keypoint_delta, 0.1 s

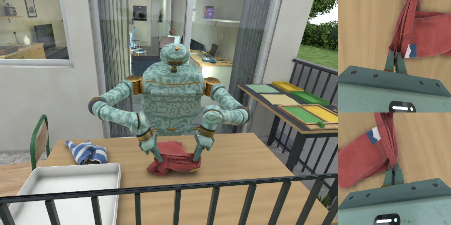R -16 591 752, 50 87 -5, 3 -8 -100, 4. L 142 577 752, -25 96 -9, -6 8 100, 7. Base. Camera 1461, 2 43 90, 100 -4 0

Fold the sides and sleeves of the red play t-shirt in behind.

R500526477500500495500500504 L502525475502501502503500494 B500500500
